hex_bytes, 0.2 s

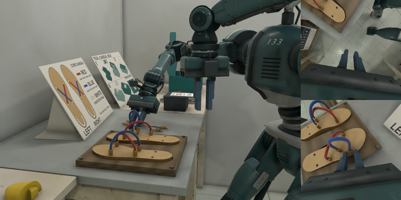R -58 326 1035, -34 74 -58, -86 0 50, 19. L 133 174 734, 1 100 -1, 98 -1 19, 18. Base. Camera 375, 0 21 98, 100 0 0

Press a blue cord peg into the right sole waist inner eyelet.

80678474F78A6F7898CD5800800800800800800D64800800800
